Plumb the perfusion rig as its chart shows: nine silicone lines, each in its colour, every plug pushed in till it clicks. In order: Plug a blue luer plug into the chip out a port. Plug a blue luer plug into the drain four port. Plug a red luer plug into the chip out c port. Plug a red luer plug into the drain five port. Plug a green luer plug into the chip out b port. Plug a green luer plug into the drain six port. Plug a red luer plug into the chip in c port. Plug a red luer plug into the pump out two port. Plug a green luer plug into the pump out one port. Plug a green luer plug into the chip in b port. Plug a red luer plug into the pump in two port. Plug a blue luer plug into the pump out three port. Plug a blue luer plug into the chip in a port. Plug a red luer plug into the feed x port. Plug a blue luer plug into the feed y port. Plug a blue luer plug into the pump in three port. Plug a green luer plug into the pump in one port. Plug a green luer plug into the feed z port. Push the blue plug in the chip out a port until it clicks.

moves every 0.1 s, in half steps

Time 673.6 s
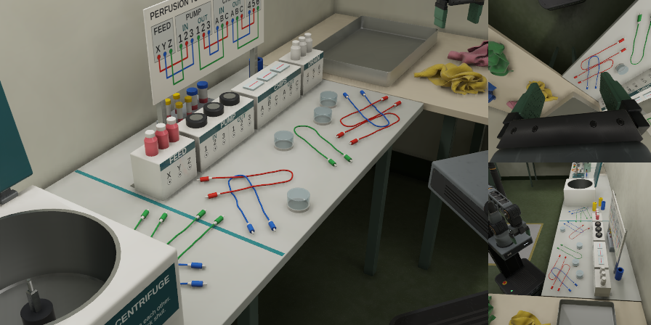C531 R640635650500600500405500468094e666577570

R500500500500500500460
R500514500500500500460
R500536500502500502460
R500566502506500502460
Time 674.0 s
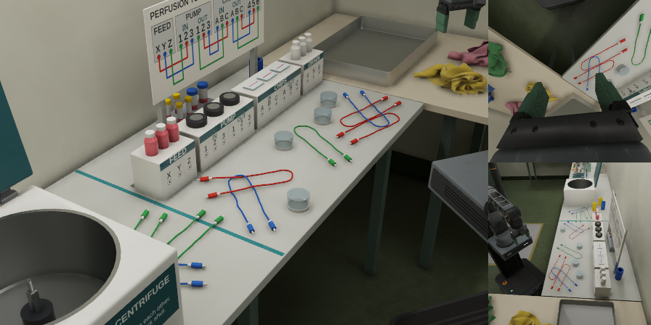C531 R640641650499600501405500468075e666577570

R500592504508500504460
R498612504512502503460
R498620504514502503465
R498620502514500505500
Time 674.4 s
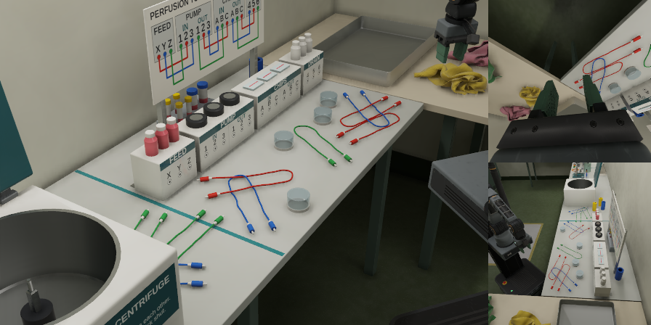C531 R640664651497600509405500469039e665577572

R498620504514500505500
R500610502512502503500
R500594502510500503500
R500572502
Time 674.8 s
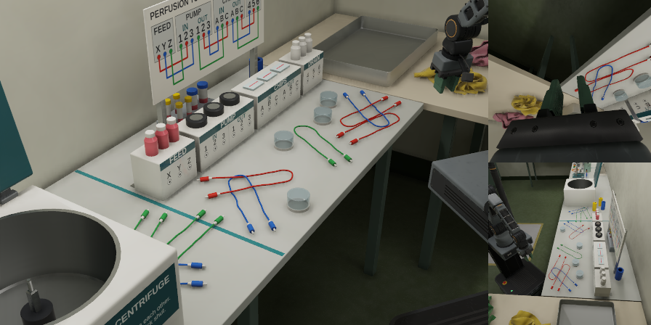C531 R640686651494598517405500469026e662579581

R500552502504500502500
R500532500
R500518500
hold
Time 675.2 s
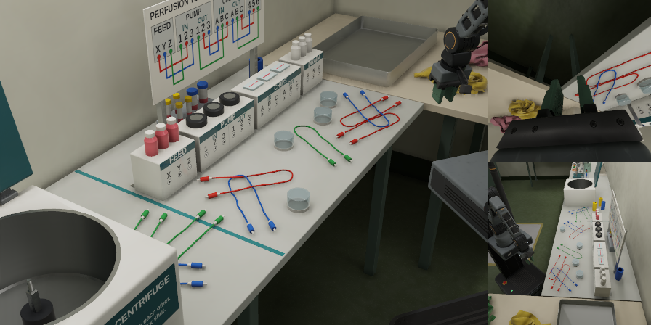C531 R640692651494598518405500470026e660581587

R500502500
hold
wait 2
B504500504
B513500516
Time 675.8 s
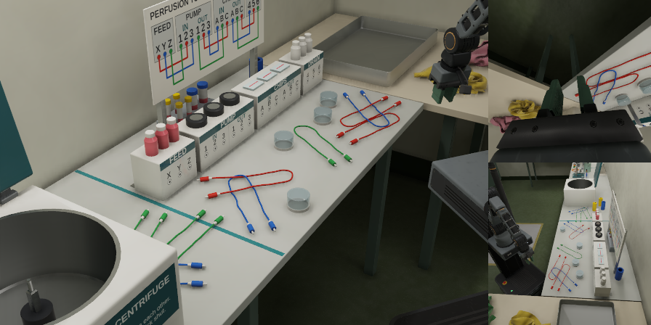C531 R640692651494598518405500469026e660581587

B526501532
R496502502 B539502548
B549503559
B556503567
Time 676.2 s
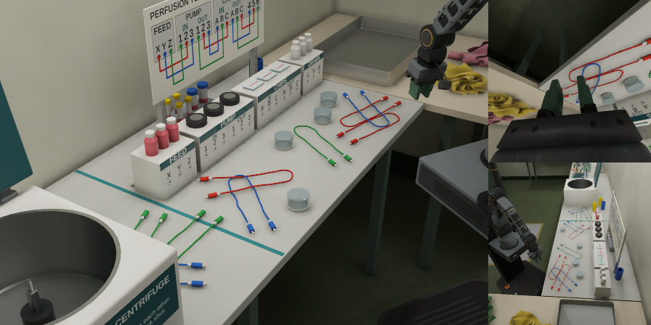C531 R625692658492598518408500460026e649581599

R498500500 B560504572
B562504574
B560504571
B554503563
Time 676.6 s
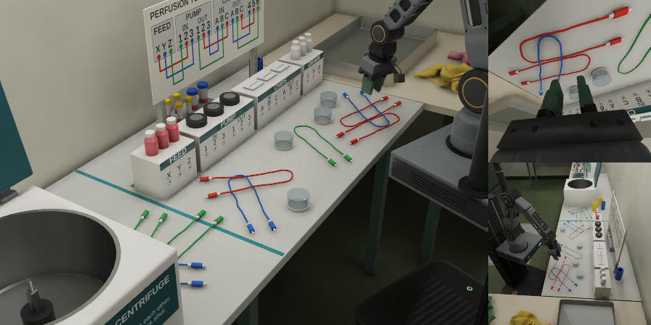C531 R587693670488598515420500439026e628581616

B547503555
B536502543
R502500500 B523501527
B510501511
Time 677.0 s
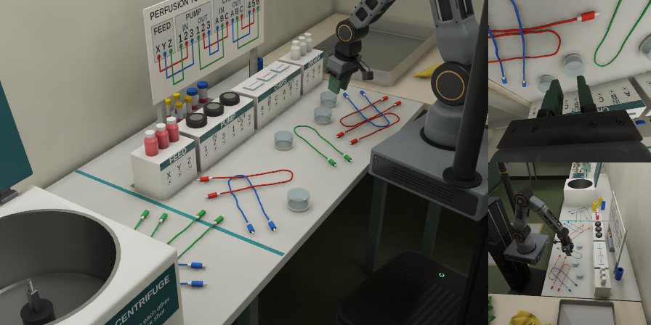C531 R566693672487598513429500429026e613581624

R504498500
hold
hold
hold
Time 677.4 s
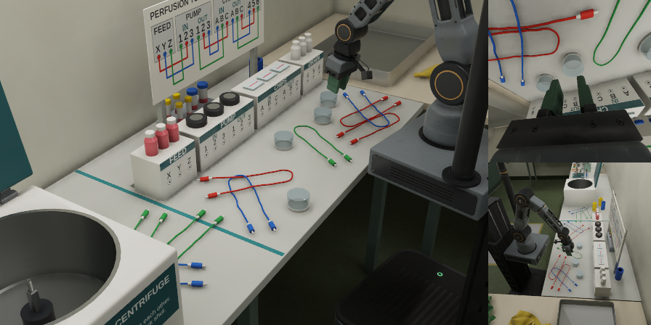C531 R566692672486598513429500429026e613581624

hold
R509506522500506500500 B500500500
R519516549500514500500
R531526580500528500500
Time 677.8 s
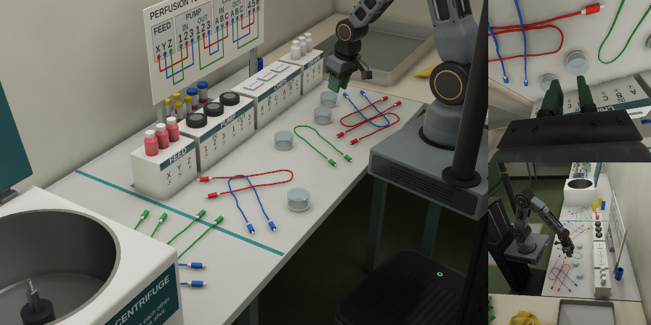C531 R567693675487598514427500431026e612582627

R537530598500542500500
R542534610500550500500
R544534612500552500500
R540530602502546500500
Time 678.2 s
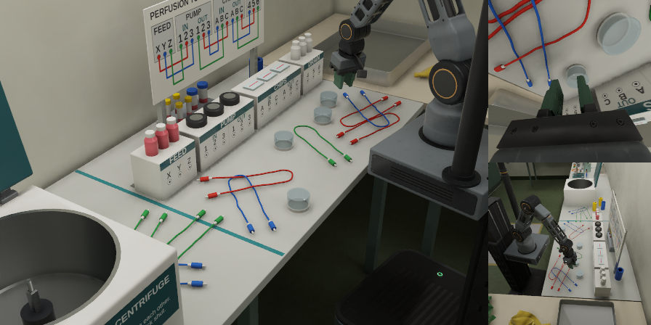C531 R575700696491598516410499456026e610589641

R535524588502536500500
R526516565502522500500
R517510545500512498500
R507508522
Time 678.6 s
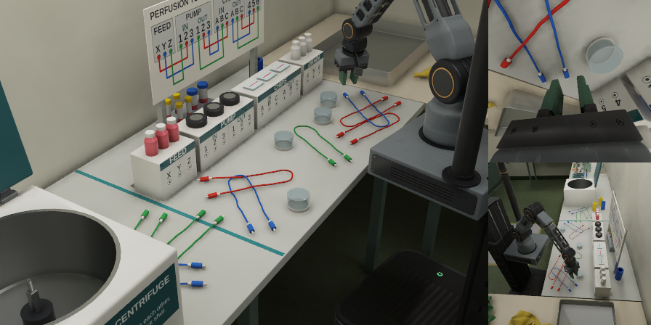C531 R581705713496598518402500478026e610595651

R502508508
hold
hold
hold
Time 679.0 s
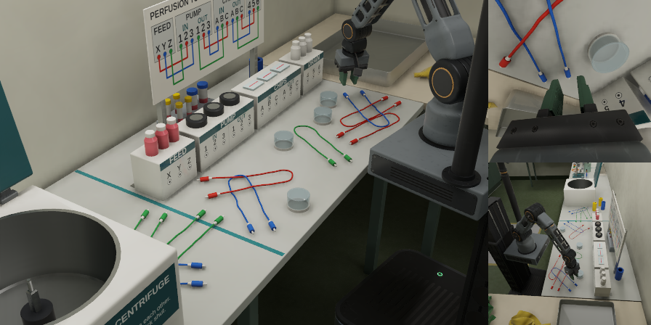C531 R582706714496598518402500478026e609595652

R502522508
R507546516
R507564518
R505568516
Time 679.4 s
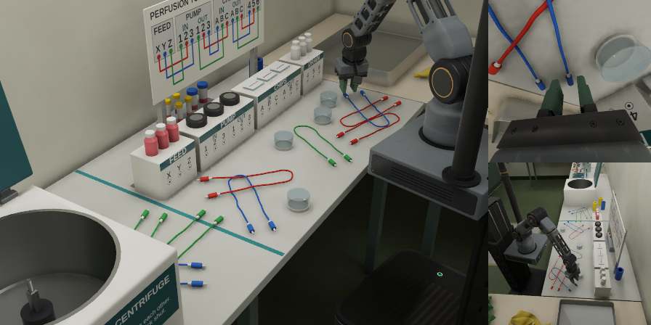C531 R583716717496598518402500478026e608600657

R503556512
R500538508
R500518502502500502500
hold
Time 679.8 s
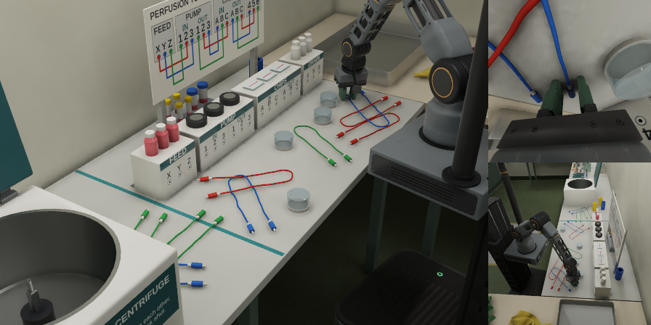C531 R583722718495598519402500478026e606606661

R500506500500500500473
hold
hold
hold
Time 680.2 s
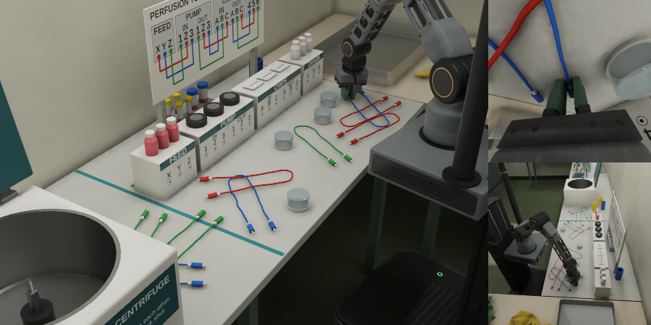C531 R583722718496598518402500478012e607606661

R498506498
hold
hold
hold
R500486498
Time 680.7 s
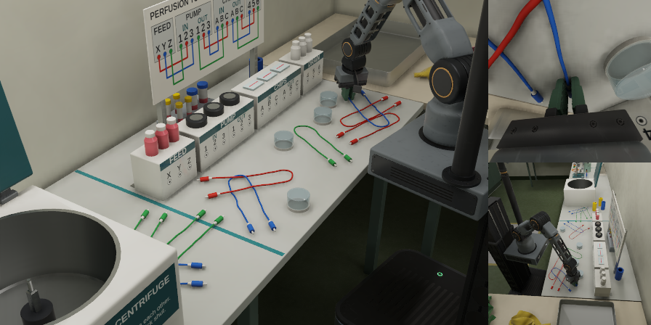C531 R583722718496598518402500478010e607606661

R500462494500498500500
R505430488500484500500
R507414476500466500500
R484422463500448500500
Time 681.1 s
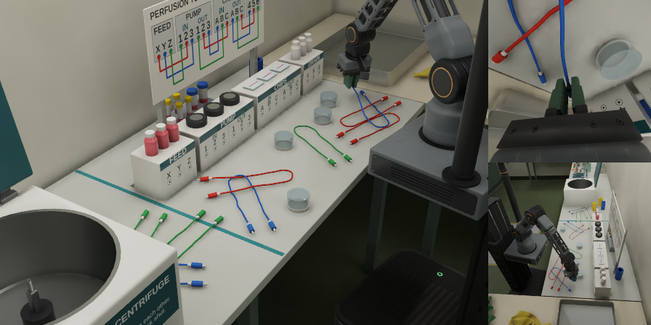C531 R584707715492598518408500462010e610597654

R453440453500434500500
R427466450500430500500
R411482451500432500500
R399494452500448500500
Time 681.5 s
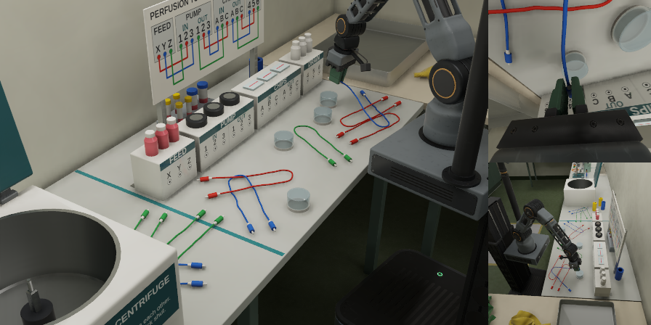C531 R571701706486598514432500426010e608592646

R395502450498466500500
R397510444498484500500
R407518441
R431534446
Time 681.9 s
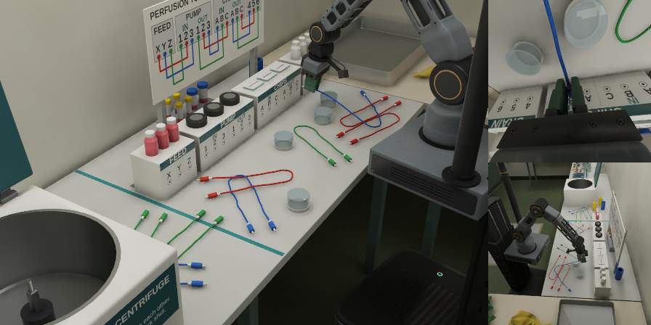C531 R549703694485598510445500417010e598595643

R458550458500500502500
R477550477
R484538495
R488520507
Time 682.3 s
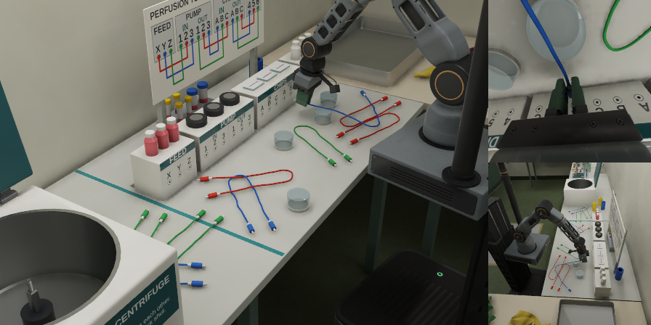C531 R543712688484598510445500417010e592599644

R490506509
hold
hold
hold
hold
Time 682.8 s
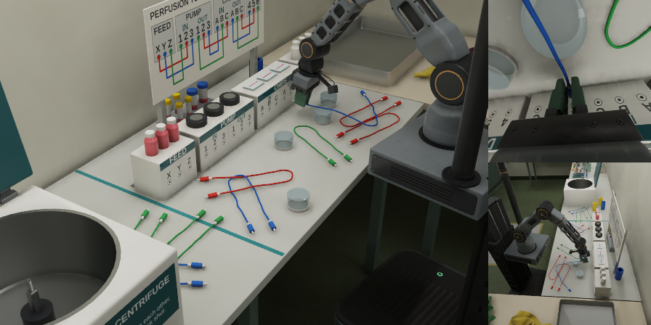C531 R541713689484598510445500417010e591601645

hold
R490498509
R481498515
R475500517
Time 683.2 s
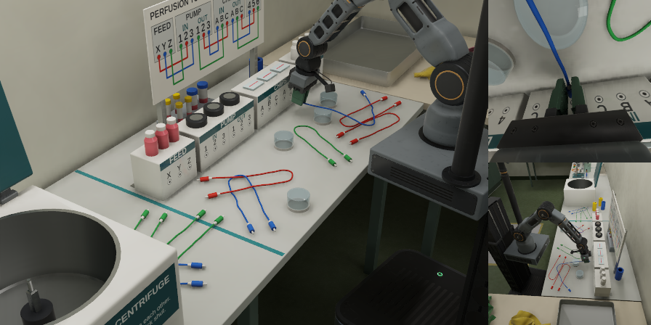C531 R539712691484598510445500417010e590602645

R477500515
R479498515
R481500513
R477500515
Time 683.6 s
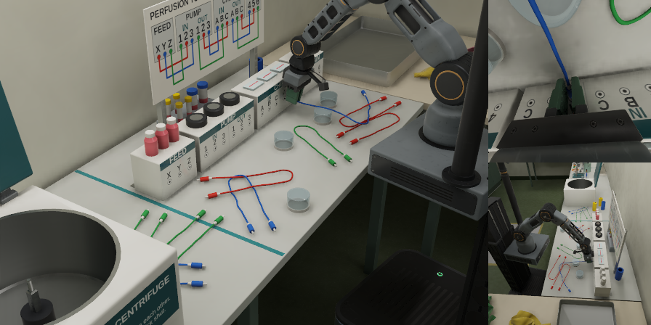C531 R535713694484598510445500417010e588605647

R473498520
R471500520
R473500520
hold
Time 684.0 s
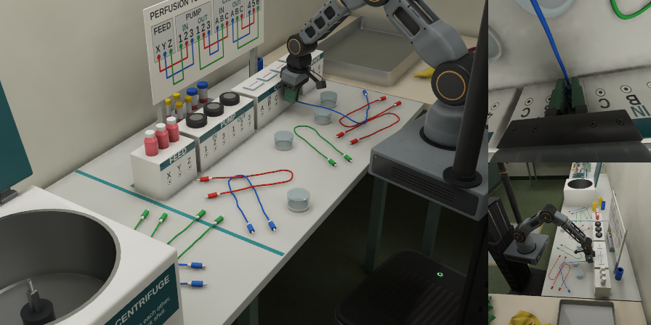C531 R534713695486599508445499417010e586607648

R479500515
R490498507
R500498500
R504498498
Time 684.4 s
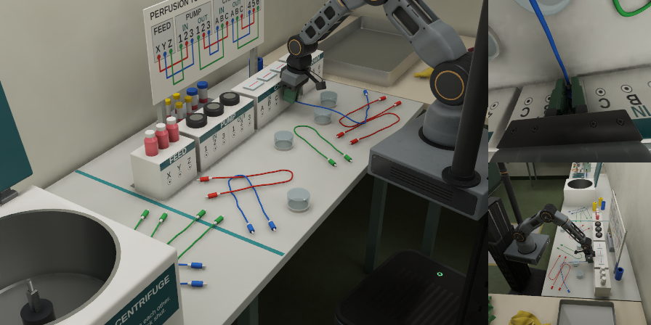C531 R533713695484598510445500417010e587606647

hold
hold
R502498498500500500510
R502494500500500500516
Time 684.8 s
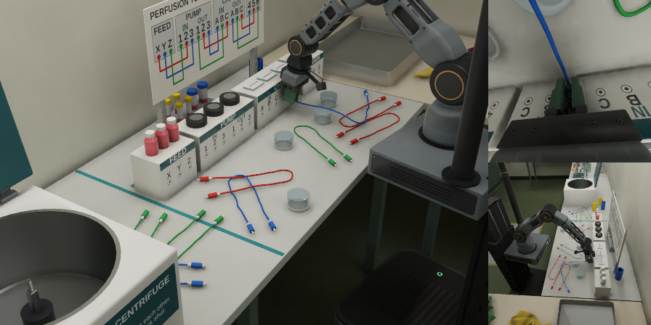C531 R533713695484598511445500417010e587606647

R512474497
R530454496500504500500
R566454506500516500500
R599468523500530500500
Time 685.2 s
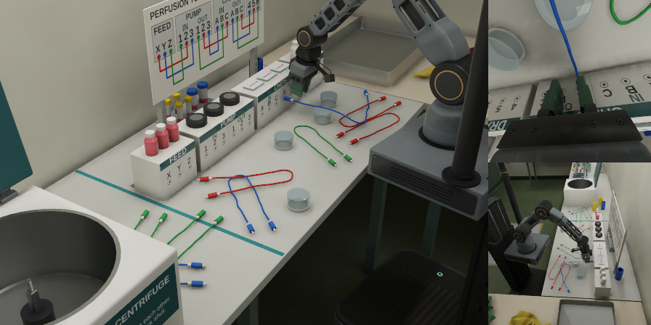C531 R543705696485598512438500421026e592599645

R618484540500544500500
R623498547500556500500
R621506551500564500500
R619506553500566498500
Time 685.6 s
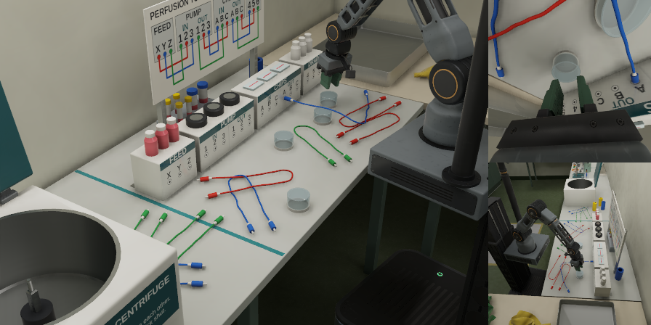C531 R565704704489598517415500447026e604594647

R619508553500566498500
R617510554500564500500
R609512548500554500500
R595512543500542498500
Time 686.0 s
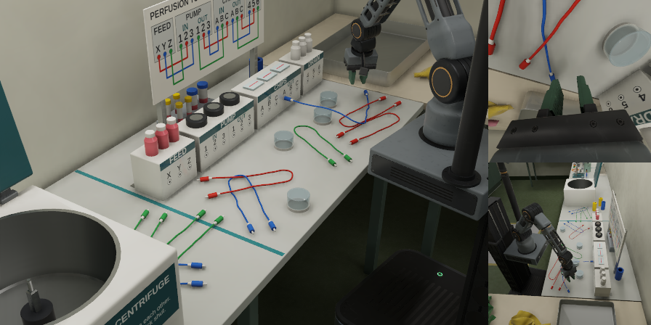C531 R592706716498598519400499492026e613594652

R570510532500526498500
R547508523500514500500
R525508513
R508508504
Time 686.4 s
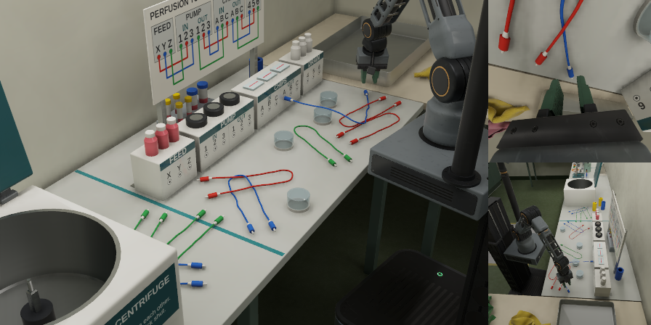C531 R600708720500598519400499502026e617596655

hold
hold
hold
R498522504
R500542508
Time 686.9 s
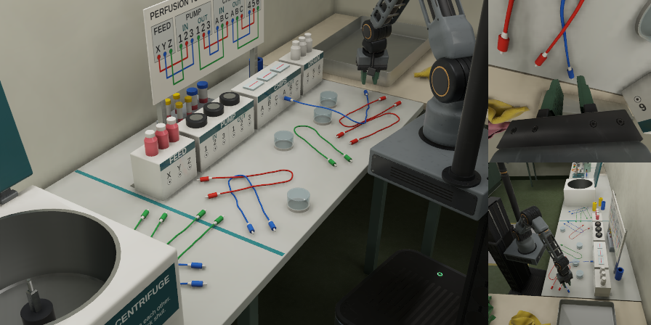C531 R600710720500598519400500501026e616597656

R501556510
R501556510500502500500
R500548506
R500532506
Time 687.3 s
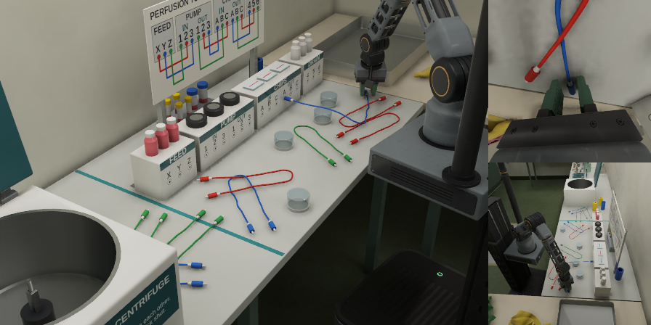C531 R600721722500598519400500502026e615604663

R500516502
hold
R500508500500500500473
hold
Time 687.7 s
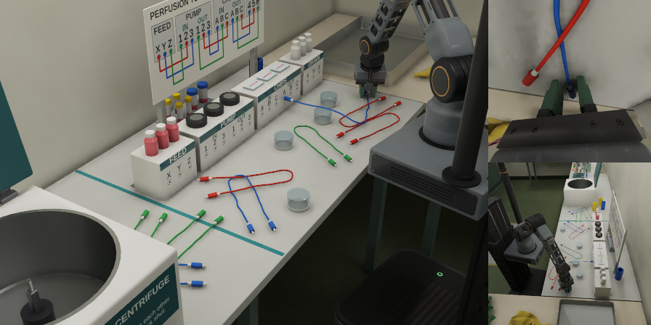C531 R600722722501598519400500503026e614605664

hold
hold
hold
R498508500
